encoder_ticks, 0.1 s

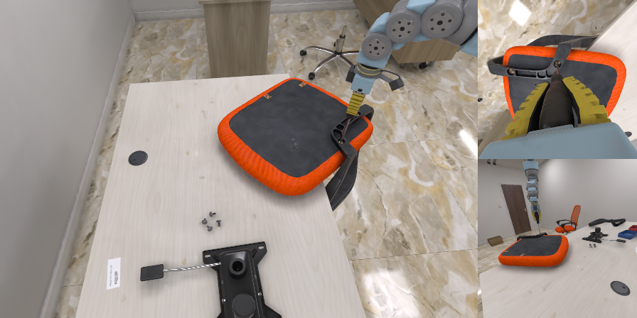R joints 6 22 -1 9 -1 -33 0, 793 -66 243, 0 0 -100, 9 100 0, 17. Torso joints 427. Base. Camera 839 695 854, 26 -57 -78, -92 -39 -2
2120,2295,2041,2145,2040,1672,2046,17,427,0,0,2048

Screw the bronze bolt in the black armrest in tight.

2121,2296,2041,2142,2044,1674,2053,4,427,0,0,2048
